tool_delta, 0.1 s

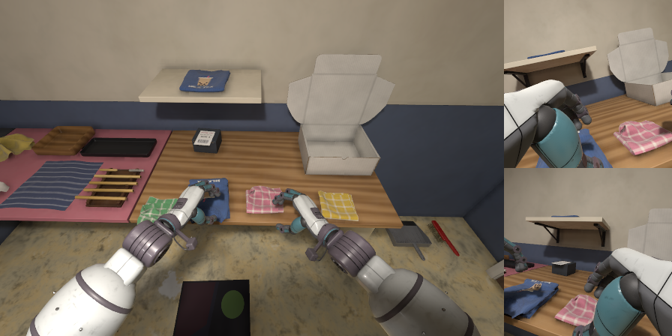R 91 618 441, -58 72 39, -3 -50 87, 60, tips 21 18 153, 30 98 154, 6 98 154. L -128 604 464, 42 79 45, -3 50 -86, 60, tips 21 -18 153, 30 -98 154, 6 -98 154. Base. Head 0 43. Camera 1504, 0 68 73, 100 0 0

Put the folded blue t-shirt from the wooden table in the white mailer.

R500500500500500500499t500500500i500500500m500499500 L500500500500500500501t500500500i500500500m500500500 B500533501 E499500
